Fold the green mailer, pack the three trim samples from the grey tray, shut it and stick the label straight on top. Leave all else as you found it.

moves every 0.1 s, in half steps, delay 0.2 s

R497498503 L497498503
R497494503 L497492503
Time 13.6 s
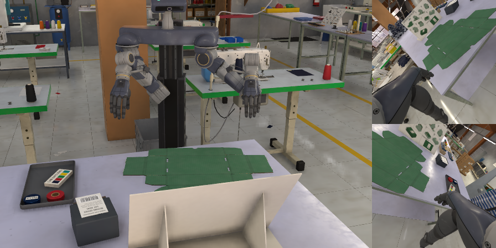C521 R433646663500600500491500400096t515488623i521606624m504606625r487607622l472604602e465646736 L569651680500600500509500600096t515512623i521394624m504394625r487393622l472396602e585654759

R499480502e500482500 L499480502e501482498
R499464502e500464500 L499464502e498466499
R497452503e498454499 L497452503e500454497
R497448503e498452496 L497446503e504450495
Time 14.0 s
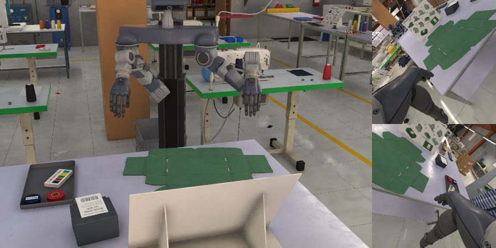C521 R433642663500600500491500400096t515488623i521606624m504606625r487607622l472604602e465642735 L570647680500600500509500600096t515512623i521394624m504394625r487393622l472396602e585650759

R497452503e500454497 L497450503e503454497
R497458503e500458500 L499458502e498460499
R499462502e499460502 L499460502e497462500
R499468502e499464504 L497466503e496464505
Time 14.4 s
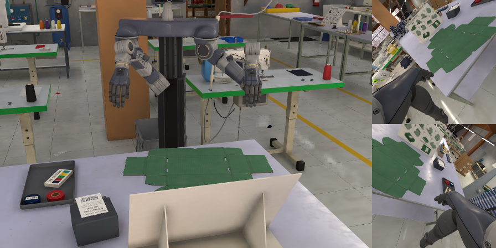C521 R433631663500600500491500400096t515488623i521606624m504606625r487607622l472604602e465632735 L569636680500600500509500600096t515512623i521394624m504394625r487393622l472396602e585640758

R497484503e499480504 L497482503e496480505
hold
hold
hold
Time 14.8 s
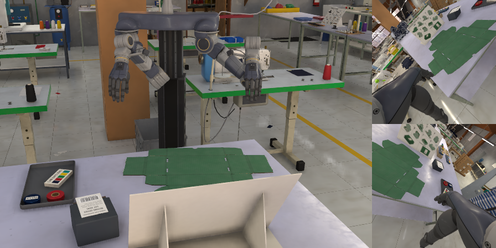C521 R433628663500600500491500400096t515488623i521606624m504606625r487607622l472604602e464627736 L569632680500600500509500600096t515512623i521394624m504394625r487393622l472396602e585635759

hold
hold
hold
R493498502500502497500
R487498500499506494500e489504494
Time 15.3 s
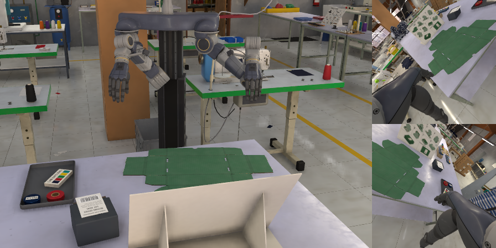C521 R433628663500600500491500400096t515488623i521606624m504606625r487607622l472604602e465627736 L569632680500600500509500600096t515512623i521394624m504394625r487393622l472396602e585635759

R482500500499510492500e482508490
R474500500499514489500e476510488
R470500499499518486500e470512486
R464502499498522483500e463514485
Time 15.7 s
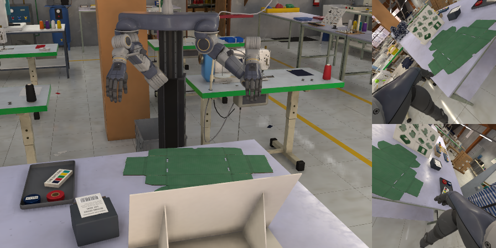C521 R430628662506600500484500401096t515488623i521606624m504606625r487607622l472604602e461628734 L569632680500600500509500600096t515512623i521394624m504394625r487393622l472396602e585635759

R459502500500524482500e457518485
R455502501499526479500e450518485
R448506503499530476500e446520486
R442506507500534474500e439522489
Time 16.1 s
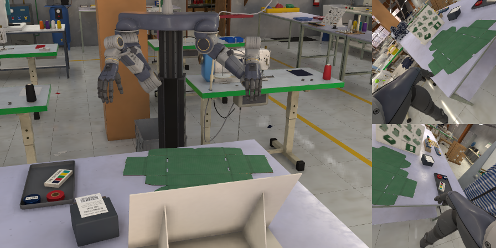C521 R421628662521598496464504407096t515488623i521606624m504606625r487607622l472604602e452632730 L569632680500600500509500600096t515512623i521394624m504394625r487393622l472396602e585635759

R440508510502536473500e434524492
R437512513501538470500e430524497
R435514519503538468500e426526501
R433516525504540467500e422526506
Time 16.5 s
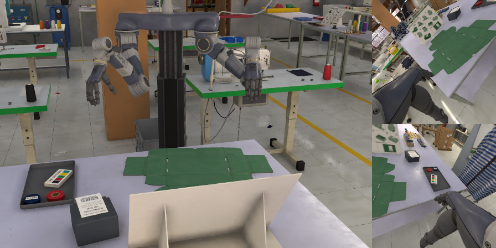C521 R410630663537592490444514418096t515488623i521606624m504606625r487607622l472604602e438637729 L569632680500600500509500600096t515512623i521394624m504394625r487393622l472396602e585635759

R433514527504538467500e421524510
R444500524502526476500e419518513
R470474508495498496500e420506509
R501452493486466520500e429492501
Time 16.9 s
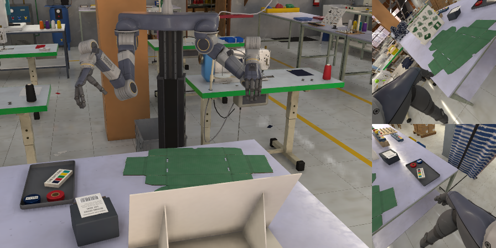C521 R397632667553582481430530435096t515488623i521606624m504606625r487607622l472604602e420642731 L569632680500600500509500600096t515512623i521394624m504394625r487393622l472396602e585635759

R523442482482446537500e439484496
R531444482483436546500e440478494
R533452486485434550500e439476499
R530464492483434548500e435480506
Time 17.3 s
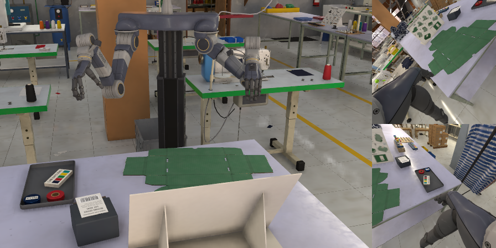C521 R400621664538592488453507412096t515488623i521606624m504606625r487607622l472604602e406639730 L569632680500600500509500600096t515512623i521394624m504394625r487393622l472396602e585635759

R529476496482432547500e432484516
R530488501483432543500e428484524
R530502507485432540500e430484531
R531518513489434535500e432486535
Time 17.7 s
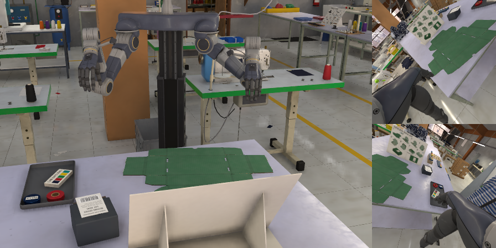C521 R405616663509599488504488401096t515488623i521606624m504606625r487607622l472604602e391635733 L569632680500600500509500600096t515512623i521394624m504394625r487393622l472396602e585635759

R533530520493436530500e436486540
R529542527497438526500e439484543
R526550535499440520500e443484546
R524556540503444513500e448484547
